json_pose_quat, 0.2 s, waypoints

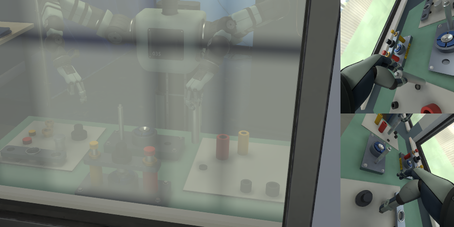R 450 -252 174, 0 0 -100, 59 80 -1, 81, tips 13 -11 103, 20 89 104, 5 90 105, -8 34 55. L 508 187 208, 0 0 -100, -84 54 0, 17, tips 13 -22 104, 20 -52 105, 4 -52 106, -9 -36 47. Base. Camera 1944 450 844, -88 -21 -42, -23 97 -1
{"right": {"position": [0.450, -0.252, 0.174], "rotation": [0.001, -0.313, -0.950, 0.002], "gripper": 0.081, "thumb": [0.013, -0.011, 0.103], "index": [0.020, 0.089, 0.104], "middle": [0.005, 0.090, 0.105], "ring": [-0.008, 0.034, 0.055]}, "left": {"position": [0.508, 0.187, 0.208], "rotation": [0.000, 0.480, -0.878, -0.003], "gripper": 0.017, "thumb": [0.013, -0.022, 0.104], "index": [0.020, -0.052, 0.105], "middle": [0.004, -0.052, 0.106], "ring": [-0.009, -0.036, 0.047]}, "base": [0.000, 0.000, 0.000]}

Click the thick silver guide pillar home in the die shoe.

{"right": {"position": [0.449, -0.252, 0.174], "thumb": [0.013, -0.010, 0.103]}, "left": {"position": [0.482, 0.141, 0.205], "rotation": [0.000, 0.443, -0.896, 0.000], "gripper": 0.003, "thumb": [0.014, -0.043, 0.098], "index": [0.018, -0.043, 0.102], "middle": [0.004, -0.040, 0.101]}}
